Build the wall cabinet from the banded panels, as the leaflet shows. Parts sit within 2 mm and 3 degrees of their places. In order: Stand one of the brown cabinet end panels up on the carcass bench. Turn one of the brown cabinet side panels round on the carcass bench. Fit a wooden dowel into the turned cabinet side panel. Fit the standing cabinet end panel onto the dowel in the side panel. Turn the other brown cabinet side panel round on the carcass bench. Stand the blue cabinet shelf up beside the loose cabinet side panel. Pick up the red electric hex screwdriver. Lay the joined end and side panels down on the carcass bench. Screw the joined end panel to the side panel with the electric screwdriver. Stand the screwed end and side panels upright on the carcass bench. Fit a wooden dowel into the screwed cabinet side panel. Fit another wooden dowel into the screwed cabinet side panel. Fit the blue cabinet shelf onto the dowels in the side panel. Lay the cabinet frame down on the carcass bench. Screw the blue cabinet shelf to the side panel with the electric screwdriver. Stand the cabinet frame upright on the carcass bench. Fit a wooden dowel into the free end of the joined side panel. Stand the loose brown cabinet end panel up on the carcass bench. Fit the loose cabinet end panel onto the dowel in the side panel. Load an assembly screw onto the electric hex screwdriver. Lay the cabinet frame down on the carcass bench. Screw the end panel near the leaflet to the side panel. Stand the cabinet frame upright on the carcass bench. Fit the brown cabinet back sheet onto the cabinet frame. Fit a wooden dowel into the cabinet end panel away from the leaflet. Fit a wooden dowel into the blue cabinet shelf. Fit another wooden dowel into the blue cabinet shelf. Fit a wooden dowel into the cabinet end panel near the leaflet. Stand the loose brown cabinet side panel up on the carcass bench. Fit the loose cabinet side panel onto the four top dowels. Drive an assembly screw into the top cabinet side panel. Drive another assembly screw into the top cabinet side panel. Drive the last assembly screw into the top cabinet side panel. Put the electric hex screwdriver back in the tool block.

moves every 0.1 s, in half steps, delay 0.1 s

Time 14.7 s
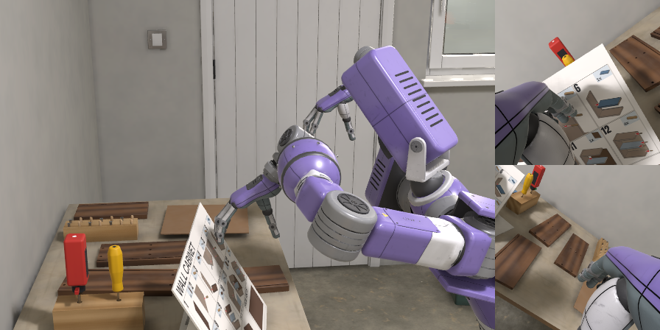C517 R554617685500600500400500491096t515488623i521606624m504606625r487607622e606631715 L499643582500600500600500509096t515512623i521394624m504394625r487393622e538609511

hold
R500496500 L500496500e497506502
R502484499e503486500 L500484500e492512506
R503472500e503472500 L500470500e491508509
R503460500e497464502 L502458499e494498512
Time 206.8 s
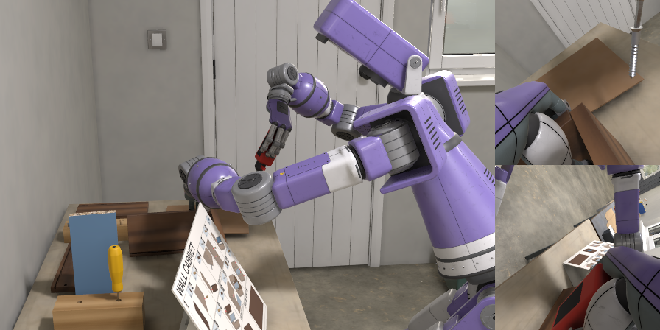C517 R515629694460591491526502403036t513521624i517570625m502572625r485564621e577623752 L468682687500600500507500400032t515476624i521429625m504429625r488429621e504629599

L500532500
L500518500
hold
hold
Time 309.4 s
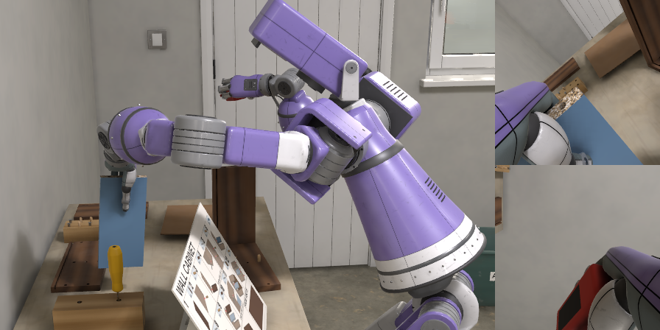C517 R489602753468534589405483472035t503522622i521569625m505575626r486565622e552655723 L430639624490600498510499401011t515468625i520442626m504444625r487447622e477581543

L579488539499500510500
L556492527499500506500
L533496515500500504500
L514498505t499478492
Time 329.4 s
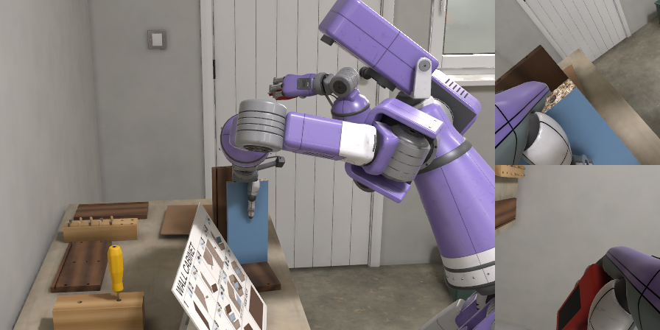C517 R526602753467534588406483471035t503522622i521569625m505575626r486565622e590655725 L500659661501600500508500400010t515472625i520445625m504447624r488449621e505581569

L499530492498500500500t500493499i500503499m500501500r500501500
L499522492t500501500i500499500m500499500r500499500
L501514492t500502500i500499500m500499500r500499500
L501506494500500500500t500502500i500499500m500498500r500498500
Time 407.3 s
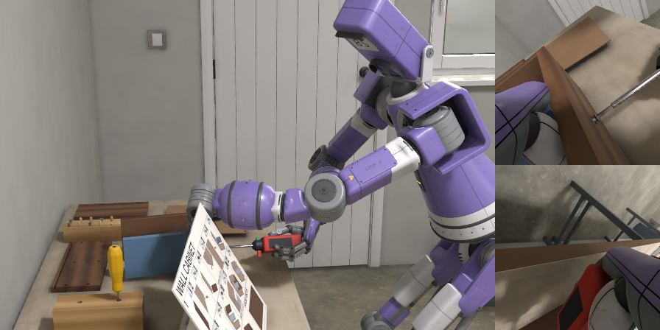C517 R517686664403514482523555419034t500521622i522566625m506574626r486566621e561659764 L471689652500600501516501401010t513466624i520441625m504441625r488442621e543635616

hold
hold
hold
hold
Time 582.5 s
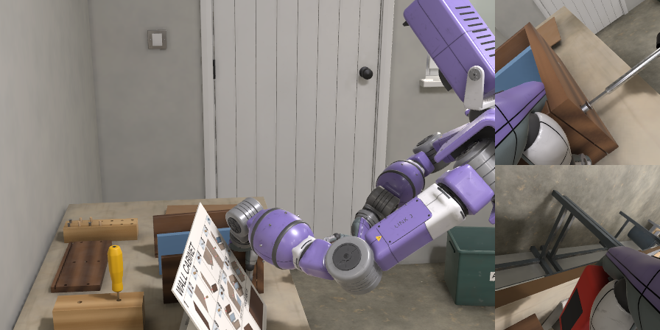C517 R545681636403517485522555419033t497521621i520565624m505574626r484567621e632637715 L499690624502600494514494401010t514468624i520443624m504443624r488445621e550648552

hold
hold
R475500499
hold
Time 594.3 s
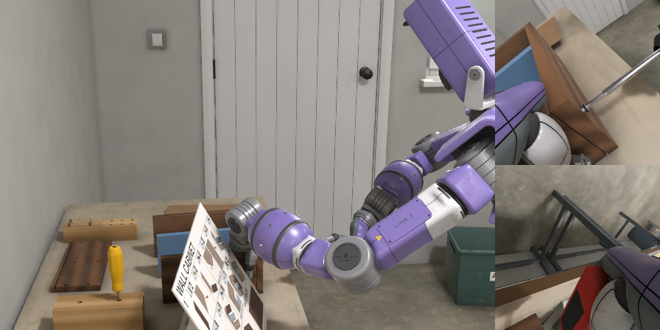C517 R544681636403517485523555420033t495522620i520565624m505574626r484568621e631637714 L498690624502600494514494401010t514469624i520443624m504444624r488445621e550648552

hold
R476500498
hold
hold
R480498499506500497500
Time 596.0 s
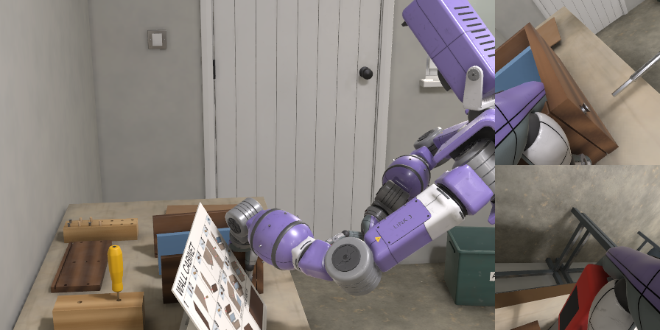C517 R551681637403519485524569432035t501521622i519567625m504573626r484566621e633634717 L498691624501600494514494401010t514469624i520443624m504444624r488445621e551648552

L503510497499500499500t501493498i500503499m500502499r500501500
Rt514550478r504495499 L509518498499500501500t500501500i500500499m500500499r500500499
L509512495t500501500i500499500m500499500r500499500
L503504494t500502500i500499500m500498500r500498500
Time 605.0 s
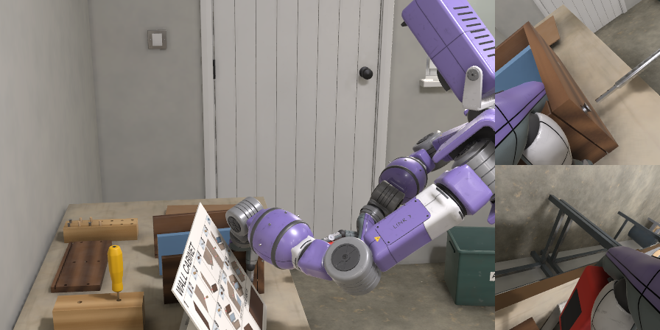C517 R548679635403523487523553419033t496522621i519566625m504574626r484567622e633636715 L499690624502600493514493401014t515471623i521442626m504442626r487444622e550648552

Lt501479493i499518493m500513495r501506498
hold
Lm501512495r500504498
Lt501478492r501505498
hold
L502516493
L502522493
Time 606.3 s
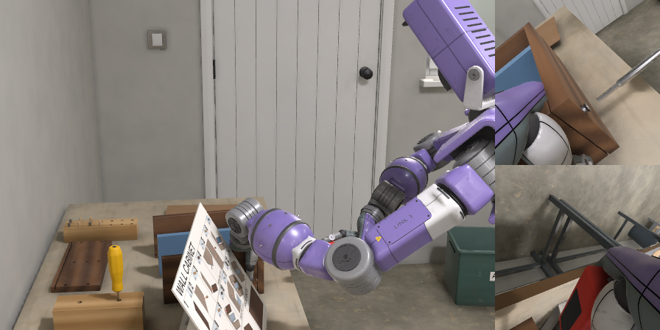C517 R549679634403522487523553419033t496522621i519566625m504574626r484567622e633636715 L499691624501600494514494401010t516470623i522444625m504445625r488446622e551648552

hold
R493500501500502500500
R489502500
R487502498
R487500498497500500500
hold
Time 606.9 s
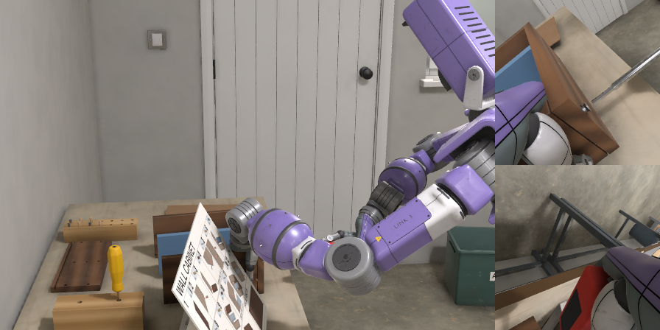C517 R547679634403522488522554418033t496522621i519566625m504574626r484567622e632637715 L499691624501600494514494401010t516470623i522444625m504445625r488446622e551648552

hold
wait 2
R496502501
hold
hold
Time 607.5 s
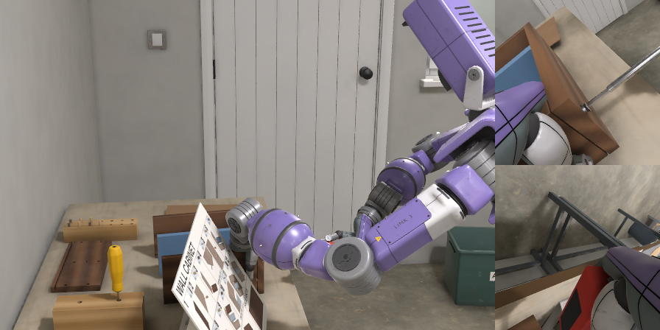C517 R546679634403522488522553418033t496522621i519566625m504574626r484567622e631637715 L499691624501600494514494401010t516470623i522444625m504445625r488446622e551648552

hold
hold
R496502498
hold
R494500500
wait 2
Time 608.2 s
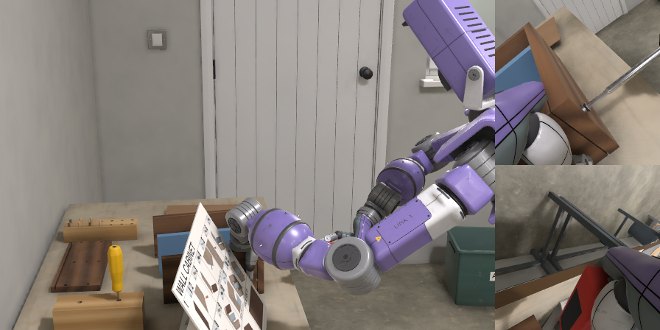C517 R546679634403522488522553418033t496522621i519566625m504574626r484567621e631637714 L499691624501600494514494401010t516470623i522444625m504445625r488446622e551648552

hold
R493500498
hold
R492500500
R490500498
hold
L503536492
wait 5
R487500498
R480500496
R478498496
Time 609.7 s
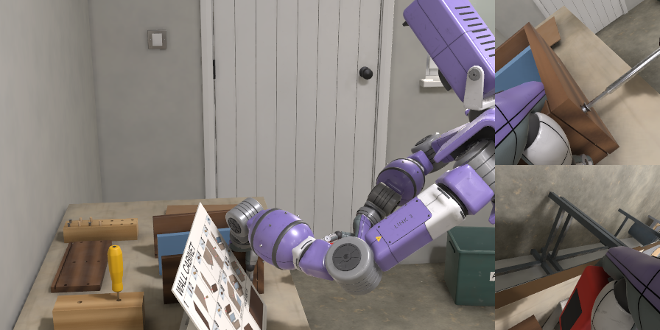C517 R546679634403522488522553418033t496521621i519566624m504574626r484567621e631637714 L499691624501600494514494401010t516470623i522444625m504445625r488446622e550648552

R475498496t523549479i501475489m500481493r504492498
R475498496
R473498497
R475502499500502497500
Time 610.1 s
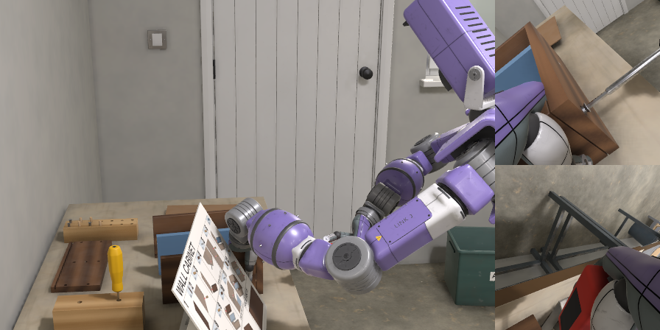C517 R545679633403521488522553418033t498521621i523565624m505574626r486567621e630637714 L498691624502600494514494401010t515470623i521444625m504445625r488446622e550648552

R472502499 L507538493
hold
hold
R472502499
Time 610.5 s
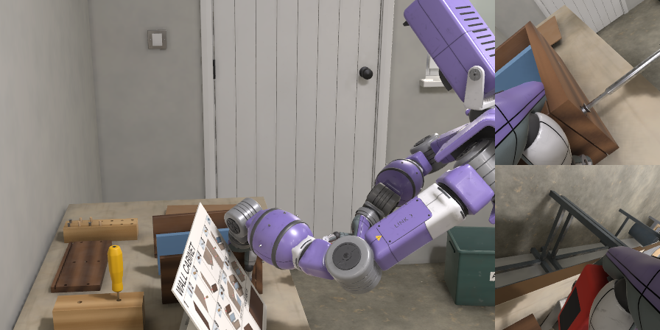C517 R545679633403521488522554418033t499521622i524565624m505574626r486567621e629637714 L498691623502600494514494401010t515470623i521444625m504445625r488446622e550647552

hold
R470500500
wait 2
R473502500 L513540496
R473502500
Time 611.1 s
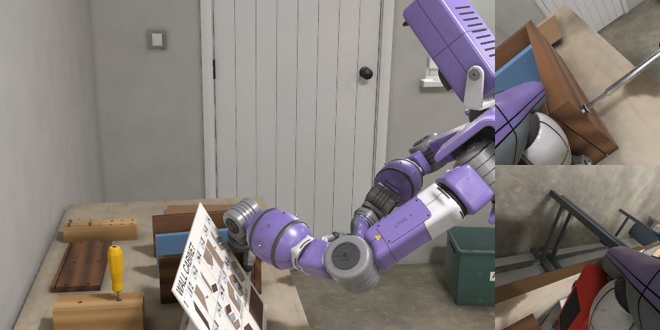C517 R544679633403521487522554419033t499521622i524565624m505574626r486567621e629637713 L497691623502600494515494401010t515470623i521444625m504445625r488446622e550647552

hold
R473502500
hold
R473500500
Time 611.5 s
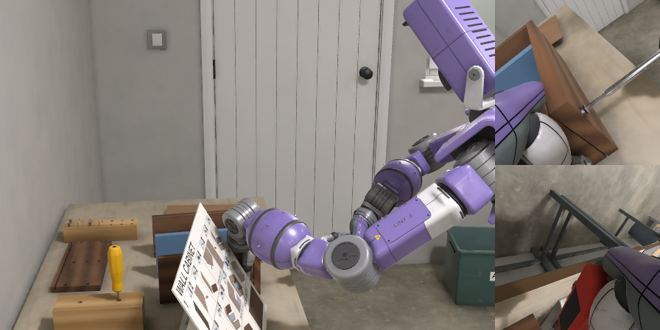C517 R543679633403521487522554419033t499521622i524565624m505574626r486567621e628637713 L497691623502600494515494401010t514470623i521445625m504445625r488445622e550647553

R473500500
hold
R472502502
hold
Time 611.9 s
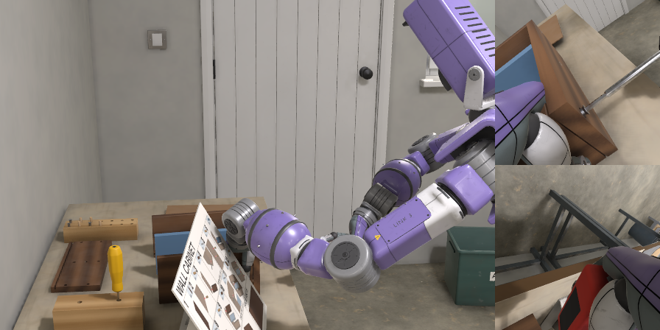C517 R543679633403521487522554419033t499521622i524565624m505574626r486567621e628637713 L497691623502600494515494401010t513470623i521445625m504445625r488445622e550647553

hold
R473500500
R473500500
R472500502
hold
R472500502
hold
R472502502
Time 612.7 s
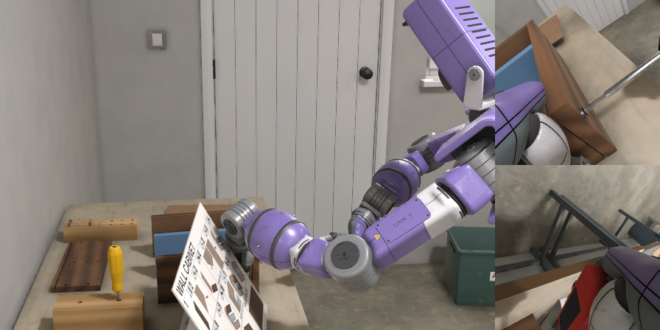C517 R542679632403521487523553419033t499521622i524565624m505574626r486567621e627637713 L496691623503600494515494401010t512470623i521445625m504445625r488445622e550647553

hold
R472500502
R472500502
hold
L523540501
R472500502
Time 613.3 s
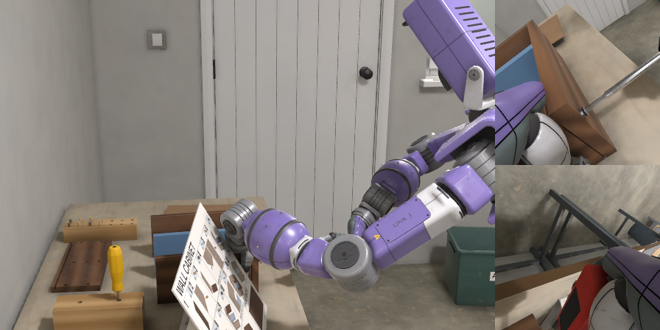C517 R542679632403521487522553419033t499521622i524565624m505574626r486567621e627637713 L496691623503600494515494401010t512470623i521445624m504445625r488445622e550647553

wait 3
R472500502
hold
hold
R473500503
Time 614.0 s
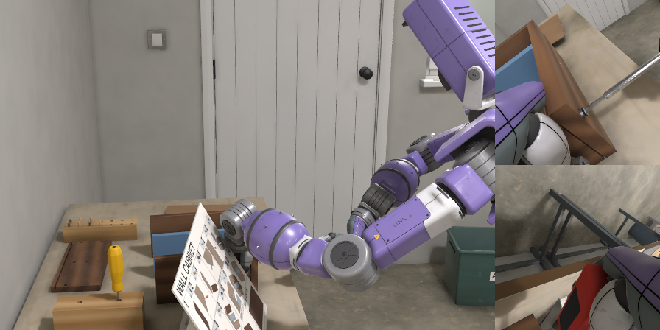C517 R542679632403521487522553419033t499521622i524565624m505574626r486567621e627637713 L496691622504600494515494401010t511470623i521445624m504445625r488445622e550647553

R473500503 L527542503
hold
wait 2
R472500502
hold
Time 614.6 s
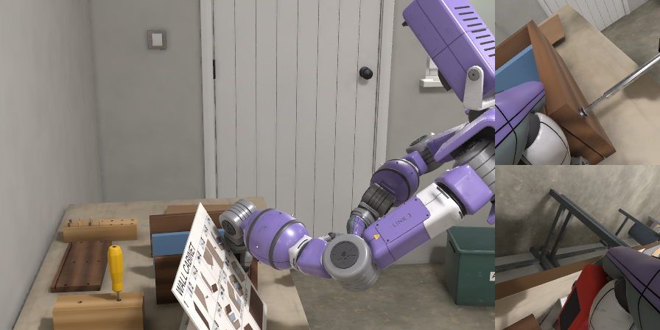C517 R542679632403521487522554419033t499521622i524565624m505574626r486567621e627637713 L496691623504600494515494401010t511470623i521445624m504445625r488445622e550647553

R473500503
hold
hold
R472500502
hold
hold
hold
R473500503
hold
hold
R472500502
hold
hold
hold
R473500503
hold
hold
R472500502
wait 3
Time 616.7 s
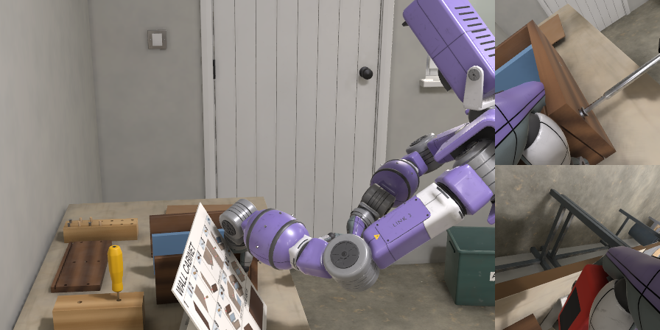C517 R541679632403521487522554419033t499521621i524565624m505574626r486567621e627637713 L496691623504600494515494401011t511470623i521445624m504445625r488445622e550647553

R473500503
hold
hold
R472500502
hold
hold
hold
hold
hold
R473500503
hold
hold
hold
R472500502
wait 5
R473500503
hold
hold
hold
R472500502
hold
hold
hold
hold
R473500503
hold
hold
hold
R472500502
hold
hold
R469500501
hold
hold
R472500502
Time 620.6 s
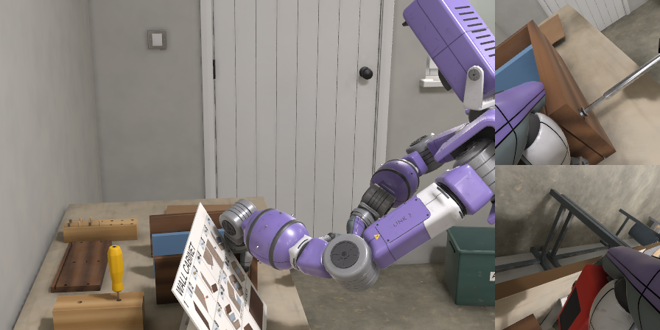C517 R541679632403520487522554419033t499521621i524565624m505574626r486567621e627637713 L496691623504600494516494401011t511470623i521445624m504445625r488445622e550647553

hold
R469500501
hold
hold
hold
R470498503
hold
hold
R469500501
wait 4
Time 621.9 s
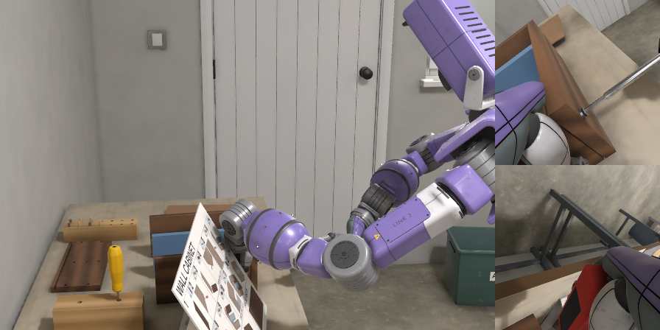C517 R541679632403521487522554419033t499521621i524565624m505574626r486567621e627637713 L496691623504600494516494401011t511470623i521445624m504445625r488445622e550647553

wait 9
R467500500
hold
hold
hold
hold
R466498501
hold
hold
hold
R469500501
hold
R466500501
hold
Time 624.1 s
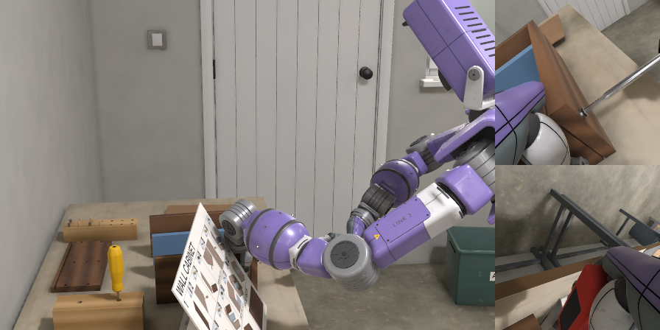C517 R541679632403520487522554419033t499521621i524565624m505574626r486567621e627637713 L496691623504600494516494401011t511470623i521445624m504445625r488445622e550647553

hold
hold
hold
R469498501
hold
R466500501 L525544501
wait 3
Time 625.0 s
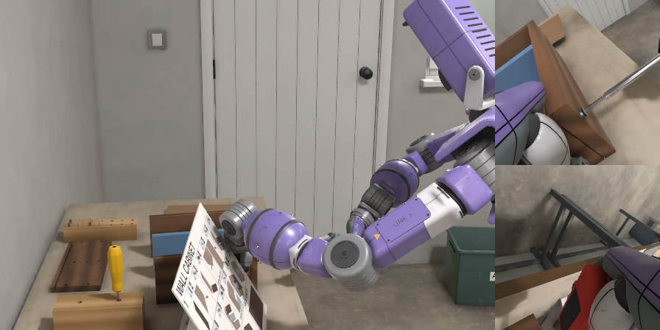C517 R541679632403520487522554419033t499521621i524565624m505574626r486567621e626637713 L496691623504600494516494401011t511470623i521445624m504445625r488445622e550647553

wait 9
R467498500495504494500
R470500500482504492500
R472500502471504489500
R472500502468504489500
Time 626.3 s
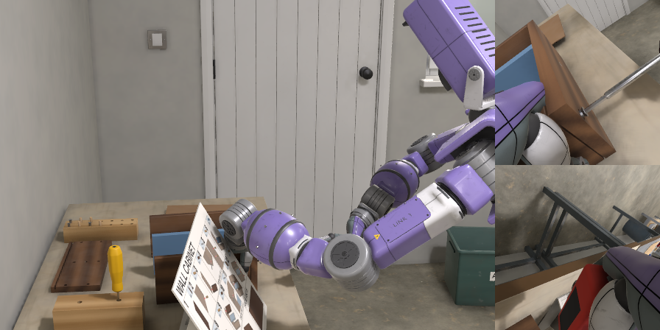C517 R542679632403521485523547415034t500521622i524565624m505574626r486567621e627637713 L496691623504600495516494401010t511470623i521445624m504445625r488445622e550647553

R472500502469504487500
R473502500469504487500
R477500502475504490500
R476500500485502492500
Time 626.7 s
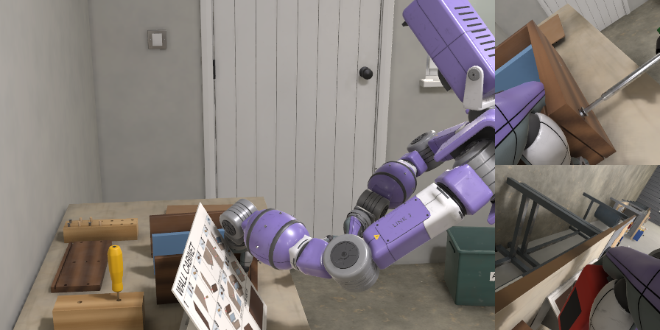C517 R541680632404522481525526407033t498522621i524564624m506574626r486568622e628636714 L496691623504600494516494401011t511471623i521445624m504445625r488445622e550647553

hold
R475498499
hold
hold
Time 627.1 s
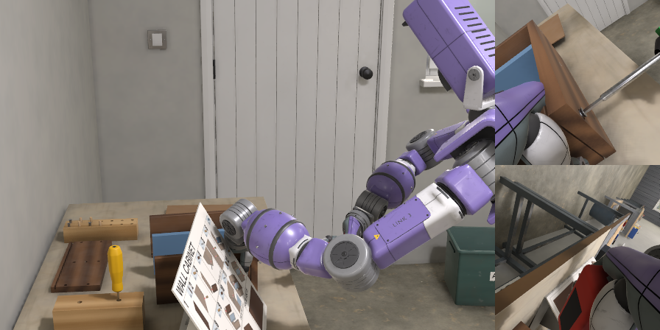C517 R541680632405523480526524406033t497522621i524564624m506574626r486568622e627635714 L496691623504600494515494401011t511471623i521445624m504445625r488445622e550647553

hold
hold
hold
hold
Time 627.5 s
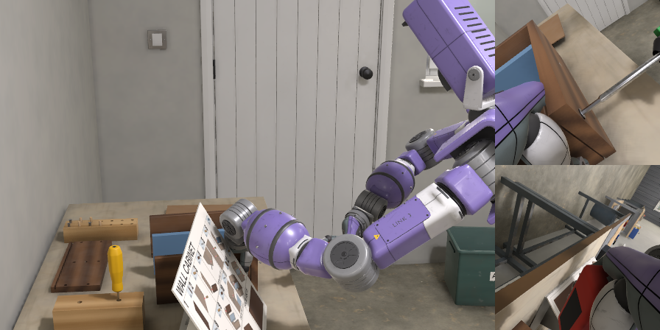C517 R540680632405523480526525407033t497522621i524564624m506574626r486568622e626634714 L496691623504600494515494401011t511471623i521445624m504445625r488445622e550647553

hold
hold
L525542501
hold
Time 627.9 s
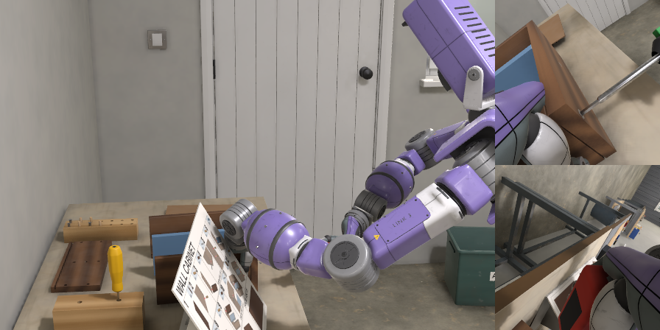C517 R540680632405523480526525407033t497522621i524564624m506574626r486568622e626634714 L496691623504600494516494401011t511471623i521445624m504445625r488445622e550647553

hold
hold
hold
hold
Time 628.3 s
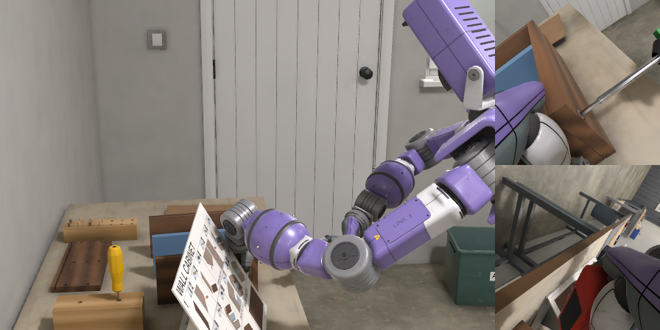C517 R540680632405523480526525407033t497522621i524564624m506574626r486568622e626634714 L496691623504600494517494402011t512471623i521445624m504445625r488445622e550647553

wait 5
R479498498
R477498499
R477498499
hold
R477500499
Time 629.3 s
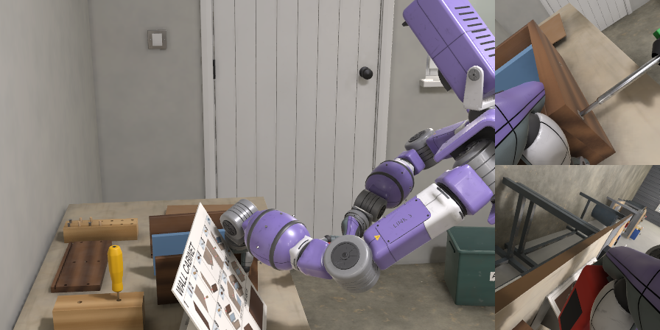C517 R540680632405523480526525407032t497522621i524564624m506574626r486568622e626634714 L496691622504600495517494402010t512471623i521445624m504445625r488445622e550647553

hold
R477498499
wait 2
R483498499500502497500
R490498501510498499500
R499498501516496499500
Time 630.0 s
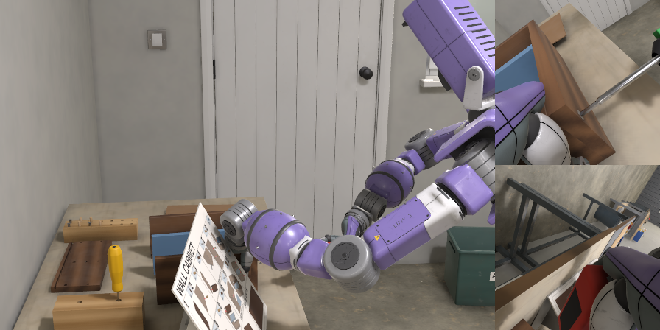C517 R540679632405523480526530408033t498522621i524564624m506574626r486568622e626634714 L496691622504600495517494402010t512471623i521445624m504445625r488445622e550647553

R506498500517496501500
R515500502513498499500
R525502501 L518540499
R530504503
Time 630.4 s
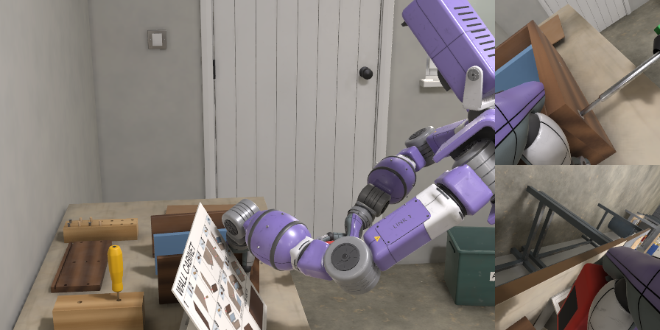C517 R542679632404523481527540412034t503520622i524566624m505573626r486565621e626633715 L497691623503600495516494401011t512471623i521445624m504445625r488445622e550647552

R524500505t514551477r502495499
R514498503 L513538496
R504500502t512550477
Rr501497499
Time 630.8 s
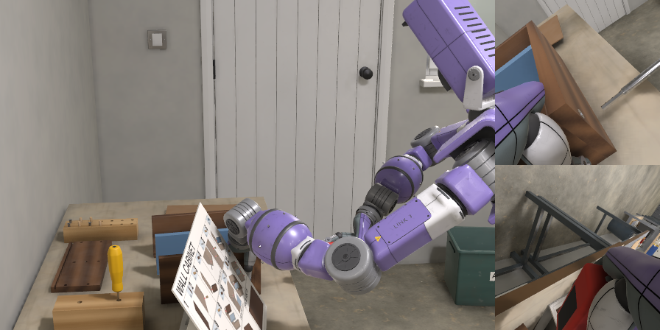C517 R547679633405524481527540412034t504521622i524566625m505574626r487565622e631633716 L498691623503600494516494401011t513471623i521445624m504445625r488446622e550648552

hold
Rt512550477r502495499
Rm500481493r502493498
L499504499500500500500t503483495i499509497m500505498r500503499
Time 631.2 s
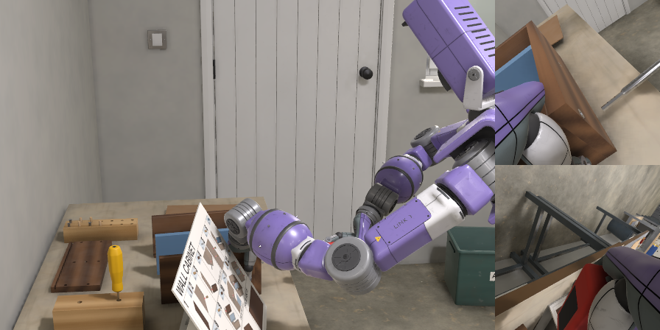C517 R547679633405524481528540412034t502521622i524566624m505574626r486566622e631633716 L498691623503600494516494401011t513471623i521445624m504445625r488446622e550648552

L503512497497502500500t501496499i500502499m500501499r500501500
Rt512549478 L504518496t500501500i500500499m500500499r500499500
L506510495497502500500t500501500i500499500m500499500
L504504496496500498500t500502500i500498500m500498500r500498500
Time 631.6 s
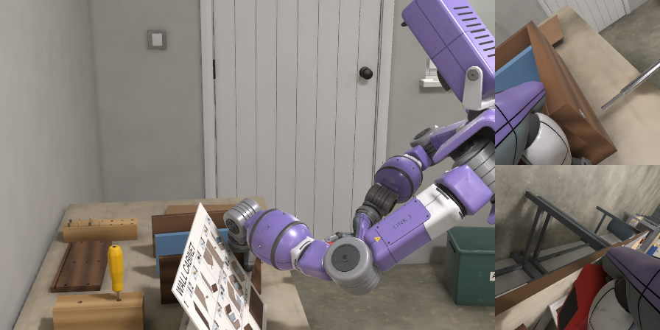C517 R547679633405524481528540412034t502521622i524566624m506574626r486566622e631633716 L498691623503600494516494401014t514472624i522443625m504444625r487444622e550648552

Rt511549478 Lt500502500i500498500m500498500r500497500
L503504497t500506500i500491500m500491500r500493499
Lt501509501i500486500m500485500r501489499
Lt502509501i499485500m500489500r500489500
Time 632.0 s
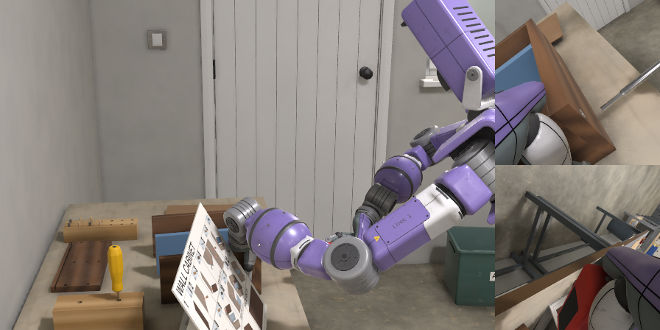C517 R547679633405524481528540412034t501521622i524566624m506574626r486566622e631633716 L498690623504600492516492402025t513477624i522437625m504437625r487439622e550647552

Li499488500r500491500
R506500500501498501500 L503498500t502505500i499491500m500497500r500493500
R524500505504498502500t511549478 L503480500t501507500i499491500m500494500r500493500
R537496517506502503500 L501458501503502500500i500495500
